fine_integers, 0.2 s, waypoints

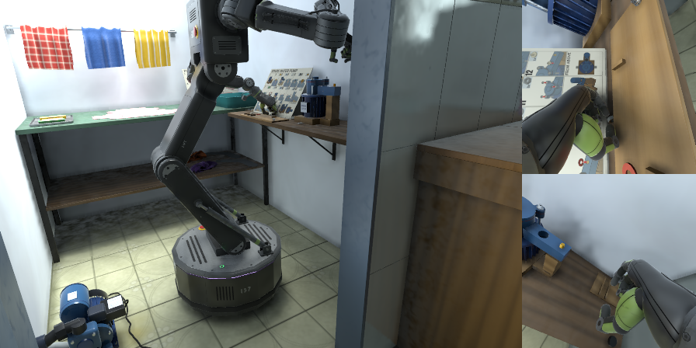R 473 -183 1036, 0 0 -100, 99 13 0, 23, tips 17 21 106, 17 73 107, 6 44 74, -10 40 66, -21 39 60. L 423 416 766, 34 30 -89, -64 77 1, 7, tips 17 -31 106, 18 -63 108, 6 -44 74, -10 -40 66, -21 -39 60. Base. Camera -329 -1296 1027, 35 88 -32, 93 -38 -3
47269,-18345,103601,20625,23624,9,2299,1676,2053,10615,1692,7319,10728,616,4385,7430,-965,3987,6585,-2083,3923,5989,42321,41555,76632,-9195,25301,2325,748,1717,-3100,10590,1794,-6344,10773,631,-4353,7405,-969,-3984,6628,-2118,-3880,5955,0,0,0

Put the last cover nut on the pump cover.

47287,-18341,103591,20628,23628,11,2362,1680,2046,10616,1655,7397,10760,617,4386,7440,-970,3995,6563,-2064,3919,5988,42383,41581,76545,-9200,25304,2327,675,1721,-3289,10655,1794,-6088,10768,629,-4368,7413,-970,-3985,6637,-2048,-3890,5878,4,0,4
